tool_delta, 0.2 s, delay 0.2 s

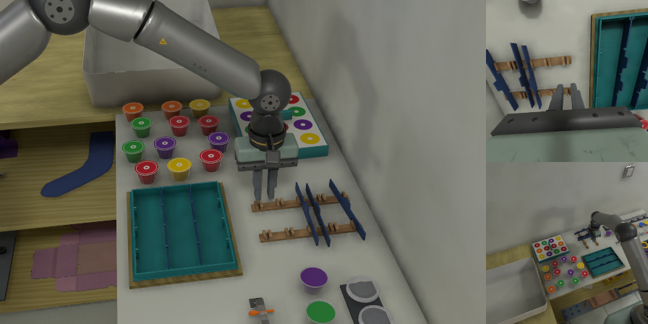R 48 762 914, -1 100 -1, -99 -1 -17, 14. Camera 843, 1 60 80, 100 -1 0

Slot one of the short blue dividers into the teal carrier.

R500419504501500500500
